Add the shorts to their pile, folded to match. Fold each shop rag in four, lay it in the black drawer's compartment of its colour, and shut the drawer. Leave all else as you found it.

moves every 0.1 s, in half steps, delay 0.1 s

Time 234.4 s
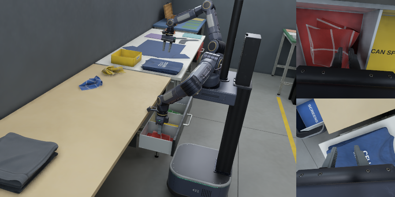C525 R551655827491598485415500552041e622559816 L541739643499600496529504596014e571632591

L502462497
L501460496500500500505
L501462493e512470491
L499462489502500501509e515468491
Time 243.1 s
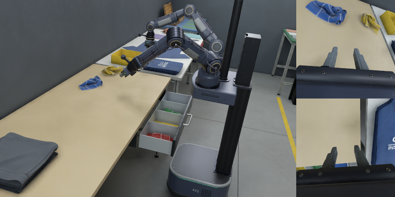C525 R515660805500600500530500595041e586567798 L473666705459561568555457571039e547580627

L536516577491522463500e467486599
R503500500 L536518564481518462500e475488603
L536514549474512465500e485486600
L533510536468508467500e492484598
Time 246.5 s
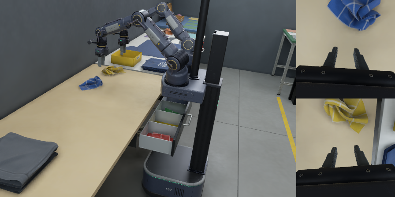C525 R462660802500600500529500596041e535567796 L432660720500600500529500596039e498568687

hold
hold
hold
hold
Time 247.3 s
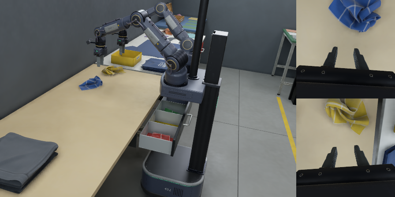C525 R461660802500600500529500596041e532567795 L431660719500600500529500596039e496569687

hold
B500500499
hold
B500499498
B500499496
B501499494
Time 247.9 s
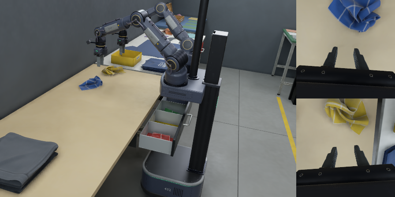C525 R462660803500600500529500596041e533567796 L431660720500600500529500596039e495569688

B501499493
B501498492
B500497490
B501497488
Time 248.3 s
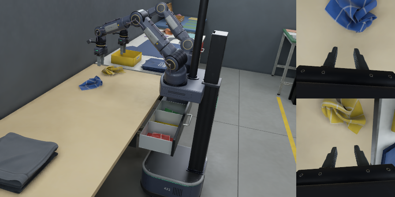C525 R463660805500600500531500595041e534567797 L431660723500600500531500595039e495569690

B501497486
B501497485
B501497485
B502497484
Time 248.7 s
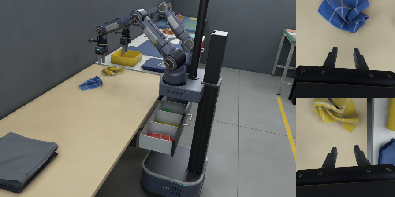C525 R468660812500600500535500594041e539567801 L432660732500600500535500594039e494569696

B502496483
B501496482
B501496482
B501496481
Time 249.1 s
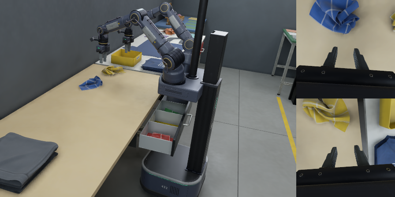C525 R473660820500600500540500592041e543567805 L434660741500600500540500592039e494569702

B502496481
B502496481
B502496482
B501496483
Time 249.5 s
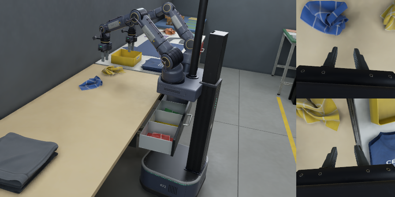C525 R478660826500600500544500590041e547567808 L435660750500600500544500590039e493569707

B501496483
B501497483
B501497485
B501497486
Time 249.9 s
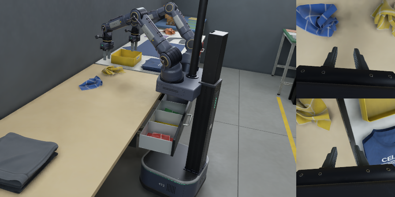C525 R484660833500600500548500588041e552567812 L438660759500600500548500588039e494569713

B501497487
B501497488
B501498490
B501498492
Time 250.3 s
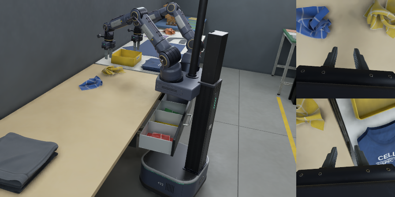C525 R489660838500600500552500586041e556567814 L439660766500600500552500586039e494569718

B501499493
B500499495
B500499497
hold
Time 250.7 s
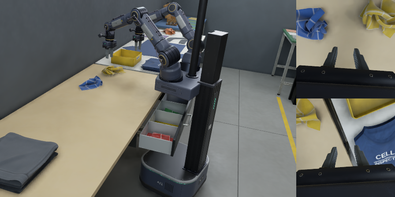C525 R492660841500600500554500584041e558567816 L441660769500600500553500585039e494569721

B500500499
B500500498
B500500497
B501499496
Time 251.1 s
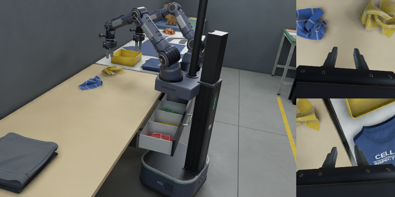C525 R492660841500600500554500584041e559567816 L441660770500600500554500584039e494569721

B501499494
B501498493
B500498492
B500498492
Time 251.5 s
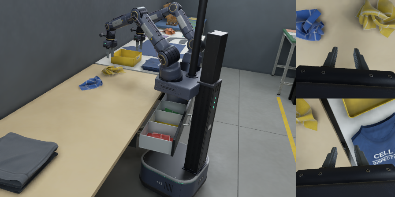C525 R494660843500600500555500583041e560567817 L442660773500600500555500583039e494569723

B500498492
B501498491
B501498491
B501498491
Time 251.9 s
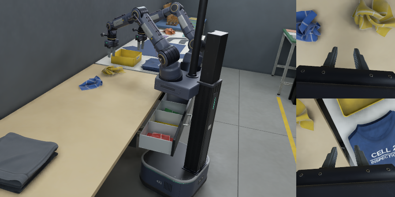C525 R498660846500600500557500582041e564567818 L444660777500600500557500582039e495569727

B501498492
B501499493
B501499493
B500499494
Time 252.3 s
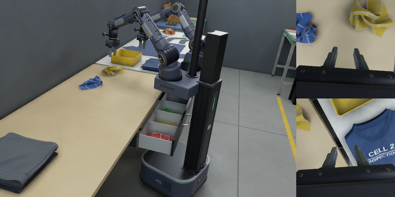C525 R501660849500600500559500581041e566567820 L445660781500600500559500581039e495569730

B500499496
B500499497
hold
hold
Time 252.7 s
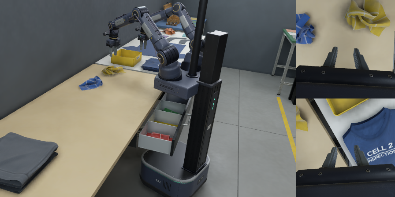C525 R503660850500600500560500580041e567567820 L446660783500600500560500580039e495569731

hold
hold
R501500496500494500497 L502502501
R498502493500488500500 L502506504
R496504492500484500500 L503512505500498500500
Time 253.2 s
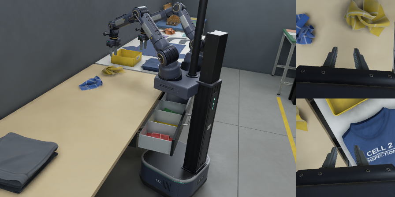C525 R503660850500600500559500581041e567567820 L446660784500600500560500580039e495569731

R496506489500482500500 L502514507
R497506488500478500500 L501516508500498500500
R496506489500476500500 L503516510500498500500
R496506489500476500500 L504516508500496500500
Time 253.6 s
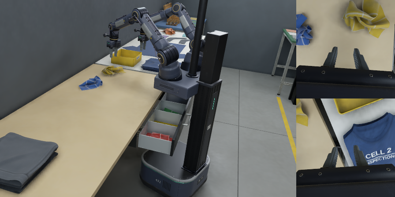C525 R502661849500600500548500588038e567568820 L446663786500600500559500581039e495571733

R494508488500476500500 L503516510500496500497
R496508486500476500500 L503516510
R494508488500476500497 L503518510500498500500
R496506489502476501500 L503516510502498501500
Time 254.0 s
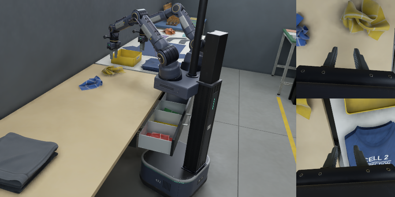C525 R500663846501600500530500595038e566569821 L447667788500600500557500582037e494574736

R496506489502476501500 L503516510502498501500
R497506488500476500500 L503516510500498500500
R494506488500476500500 L503516510500498500500
R494506488500476500500 L503518510500498500500
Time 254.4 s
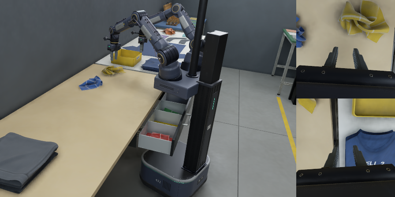C525 R499665845500600500515500599035e565570821 L447670790500600500556500583036e494576738

R494506488500476500500 L503516510500498500497
R496506489500478500500 L503516510500496500497
R496506489500478500497 L504516508
R496506486500476500497 L504516508502498501500
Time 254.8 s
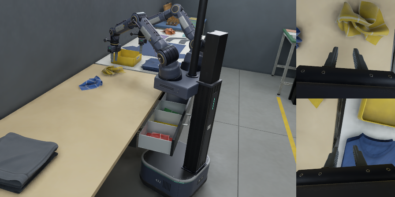C525 R498667842500600500496500600035e564571822 L447675793500600500554500584033e493580741

R496508486500476500500 L503516510502498501500
R494506488500476500500 L503518510500498500500
R496506489500476500500 L501516508500498500500
R496506489499476502500 L501516508500498500500
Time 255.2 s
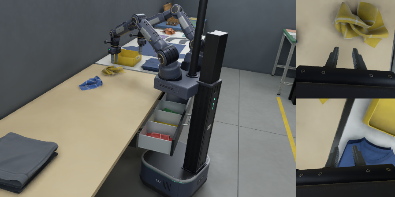C525 R497668840501600500479500598032e563572822 L447679795500600500553500585033e493584743

R496508486499476502500 L503516510500498500500
R494508488500476500500 L503518510500496500500
R494506488500476500500 L503516510502496501497
R494506488502476501500 L504516508
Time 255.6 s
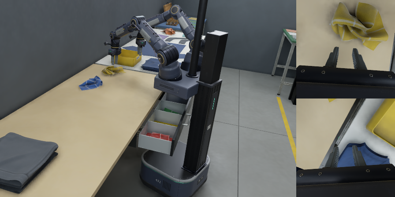C525 R496670838500600500464500593032e563573823 L448682797500600500552500586033e493586744

R496506489502478501500 L503516510500498500500
R497506488500480500500 L501516508
R496504489500480500497 L502514507500498500500
R497504490500484500500 L503510505
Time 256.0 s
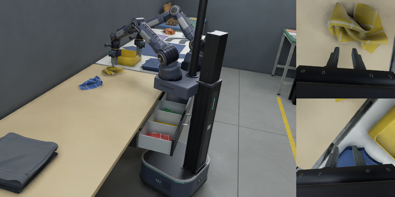C525 R494672836500600500448500586032e562575823 L448686800500600500550500587030e493591747

R498502493500488500500 L502506504
hold
L501500498
hold
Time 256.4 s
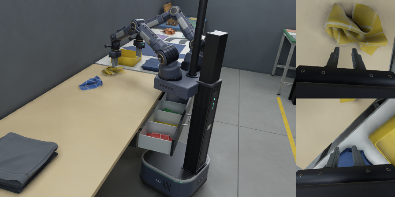C525 R494672835500600500442500582029e562575824 L448687801500600500550500587030e493592747

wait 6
R501498496
hold
hold
hold
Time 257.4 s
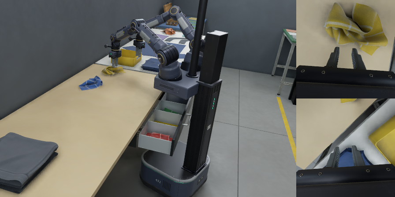C525 R494672835500600500442500582029e562575823 L448687801500600500550500587030e493592747

L502510501500498500500
L500522503
L502538504500498500500
L501544506
L502550507500498500500
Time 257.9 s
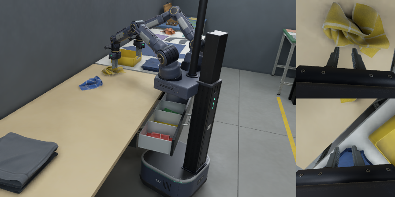C525 R494672835500600500442500582029e562575823 L448692801500600500549500587030e492595748

L501548506
L502540501502498501500
L501528498
L501512498
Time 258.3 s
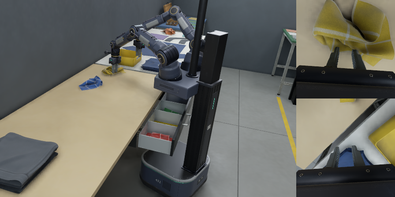C525 R494672835500600500442500582029e562575823 L448702803500600500548500588030e491603751

L501504498
hold
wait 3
L501500498
L501504498
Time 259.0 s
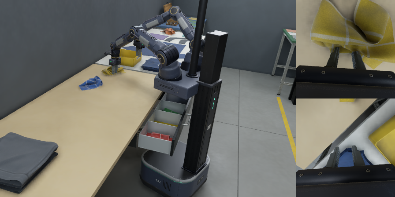C525 R494672835500600500442500582029e562575823 L448704803500600500548500588030e491604751

L501506498
L501506498
L502506497
hold
hold
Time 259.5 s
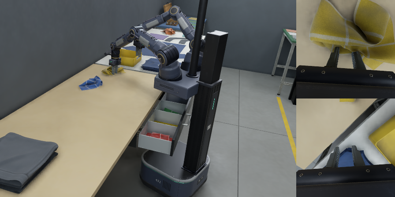C525 R494672835500600500442500582029e562575823 L448704803499600500547500588030e491605751

L502506497501500498494
hold
hold
L502504497
hold
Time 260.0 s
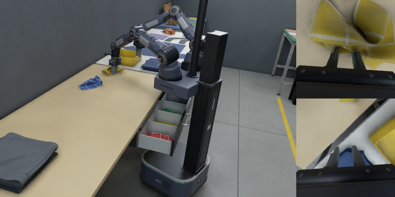C525 R494672835500600500442500582029e562575823 L448704803499600500547500588024e491605751

hold
L501506498501500498496
hold
L504504498500500500496
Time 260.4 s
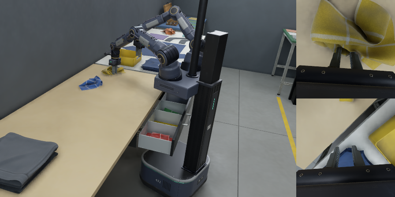C525 R494672835500600500442500582029e562575823 L448704803500600500547500588021e491605751

hold
L504504498501500498495
hold
L502506497500500497497
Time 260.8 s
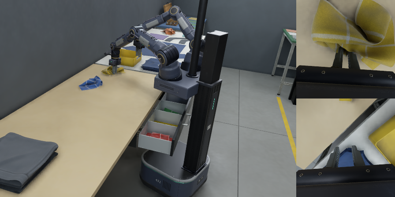C525 R494672835500600500442500582029e562575823 L448704803500600500547500588012e491605751

hold
L504504498500500500497
hold
hold
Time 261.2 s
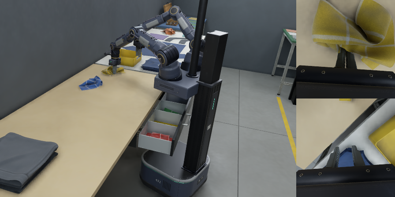C525 R494672835500600500442500582029e562575823 L448704803500600500547500588003e491605751

L502506497
hold
hold
hold
L502504497
hold
hold
hold
L502506497
hold
hold
hold
hold
L502504497
hold
hold
L502506497
hold
hold
hold
L502504497
hold
hold
L502506497
hold
hold
hold
L502504497
hold
hold
L502506497
hold
hold
hold
L502504497
hold
hold
L502506497
hold
hold
hold
hold
L502504497
hold
hold
L502506497
hold
hold
hold
L502504497
hold
hold
L502506497
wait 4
L502498497500504500500
L502494494500508500500
L502490491501512498500
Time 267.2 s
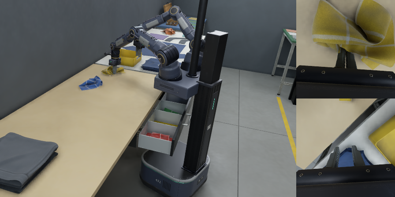C525 R494672835500600500442500582029e562575823 L448704803500600500549500587003e491604751

R501498498 L503484487501512498500
L503480487500514500500
L501480488498516499500
L501482488498518499500
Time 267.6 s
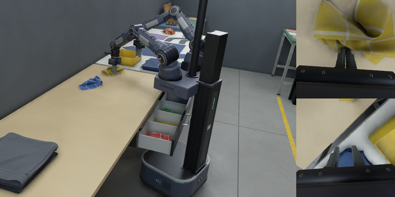C525 R494672835500600500442500582029e562575823 L448702801500600500555500583003e490601749

L501486486500516500500
L501490486500516500500
L501492486500516500500
L501496486500516500500
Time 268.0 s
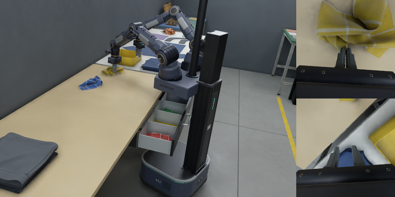C525 R494672835500600500442500582029e562575823 L448699799501600500565500576003e490598747

L500496487500516500500
L501498486500516500500
L500498484500516500500
L500498484500516500500
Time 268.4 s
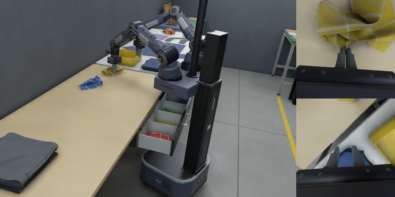C525 R494672835500600500442500582029e562575823 L448698796501600500573500568003e489596746

L500498484500516500500
L500498487500516500500
L501498486500516500500
L500498487500516500500
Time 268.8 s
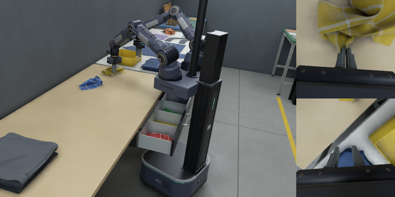C525 R494672835500600500442500582029e562575823 L448698793501600500582500558003e488594743

L500496487500516500500
L501498486500516500500
L501498486500514500500
L501498486500514500500
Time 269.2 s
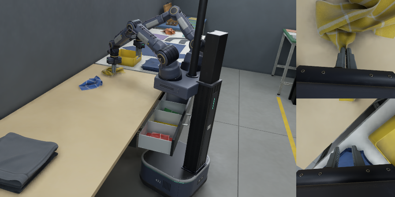C525 R494672835500600500442500582029e562575823 L448698791501600499588500548003e486592741

L501498486500516500500
L501498486500516500500
L500498487500516500500
L500498487500516500500
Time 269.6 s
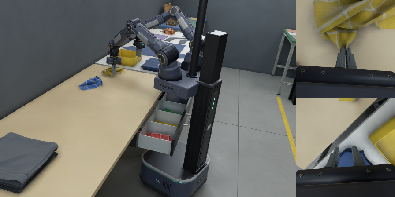C525 R494672835500600500442500582029e562575823 L447698788501600499592500538003e486591739

L501498486500516500500
L501498486500516500500
L500498484500516500500
L498496486502516501500
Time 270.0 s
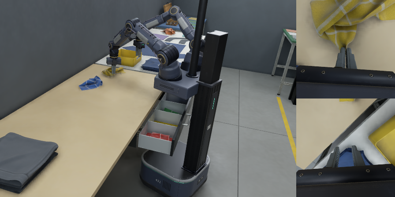C525 R494672835500600500442500582029e562575823 L447698786501600499596500528003e485590738

L500496487502516501500
L503498487500516500500
L501498486500516500500
L500498487500514500500
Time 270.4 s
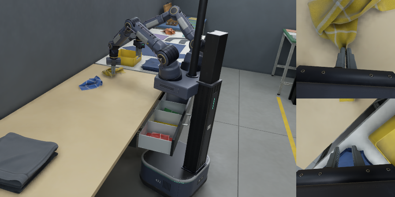C525 R494672835500600500442500582029e562575823 L447698784500600500598500517003e484588736

L500498487500512500500
L500498490500510500500
L501498493500508500500
hold
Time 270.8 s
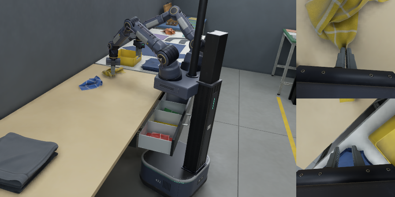C525 R494672835500600500442500582029e562575823 L447698781500600500600500508003e483587734

L502498497500502500500
hold
hold
R492504494500498500500
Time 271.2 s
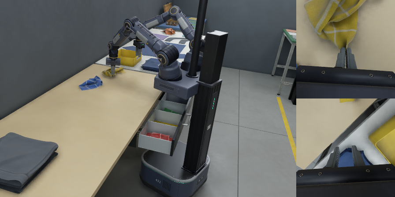C525 R494672835500600500442500582029e562575823 L447697781500600500600500506003e483587733

R481510488
R472518480500498500500
R466520478500498500500
R463522476
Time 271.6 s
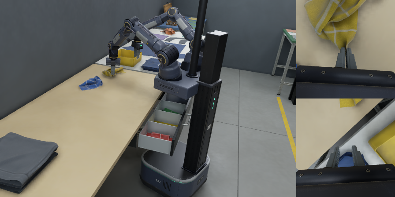C525 R488676832500600500441500581029e556579822 L447697781500600500600500506003e483587733

R460522476502498501500
R457524474502496501500
R459524475
R460524473500498500500
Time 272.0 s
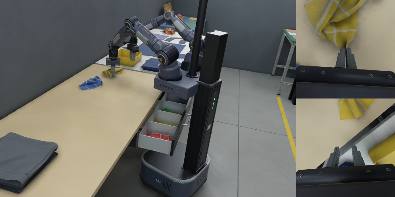C525 R481680828500600500439500580029e551584820 L447697781500600500600500506003e483587733

R459524475500498500500
R459524475500496500500
R462526477
R468532480
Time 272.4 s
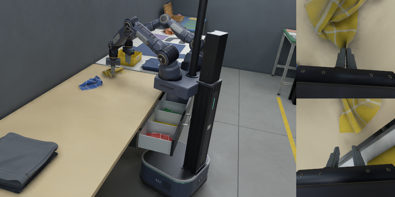C525 R472685823501600500438500578029e543591816 L447697781500600500600500506003e483587733

R475538483
R481546488
R486548492
R489548494502498501500
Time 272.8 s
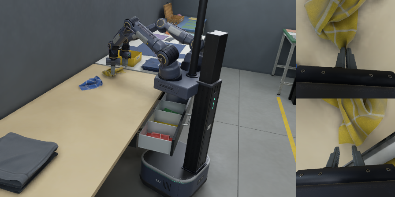C525 R467694820501600500438500578029e537599813 L447697781500600500600500506003e483587733

R492540494
R495534496
R500526497
R503514500
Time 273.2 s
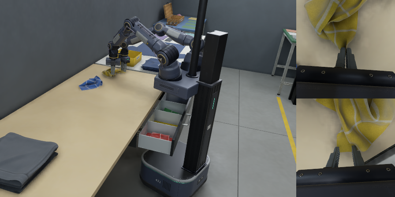C525 R465702819500600500437500578029e534606811 L447697781500600500600500506003e483587733

hold
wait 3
R501500498
R501502498
R503504500
